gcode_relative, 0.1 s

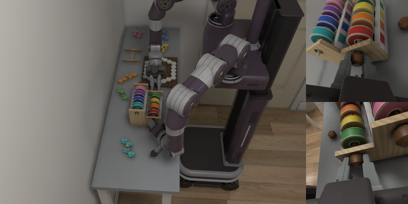R 365 55 56, -6 81 -58, 99 -1 -12, 24. L 367 276 55, 45 -81 -38, -64 0 -77, 24. Base. Camera 310 1069 1106, 5 -66 -75, -100 -7 0

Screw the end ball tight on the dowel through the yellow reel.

T1 G91 G1 X-0.4 Y0.1 Z-0.1 A0.0 B8.9 C0.1 S18.6
T2 G91 G1 X-0.6 Y0.0 Z-0.2 A0.0 B-5.5 C-0.3 S0.4
